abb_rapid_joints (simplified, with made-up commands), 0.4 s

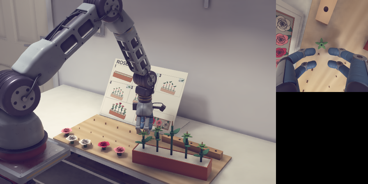R joints 12 52 101 -1 27 145, 782 -123 41, 0 -1 -100, -92 -39 1, 29, tips 19 -22 131, 18 23 131, -18 22 130, -18 -23 130. Torso joints 499. Base. Camera -416 -927 802, 76 53 -37, 57 -82 0
MoveAbsJ [12.4,51.9,101.4,-0.9,26.8,145.4], v10, fine, tool0;
g_MoveTo 29.0;
Set_thumb [18.8,-22.3,130.6];
Set_index [18.4,22.6,130.6];
Set_middle [-18.4,22.0,130.1];
Set_ring [-18.4,-22.6,130.2];
Set_torso [499.4];
Set_base [0.0,0.0,0.0];

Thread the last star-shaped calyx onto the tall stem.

MoveAbsJ [12.7,54.3,100.8,0.2,24.8,144.1], v60, fine, tool0;
Set_index [18.4,23.1,130.5];
Set_middle [-18.4,22.1,130.0];
Set_ring [-18.4,-22.7,130.1];
Set_base [0.0,0.2,0.0];
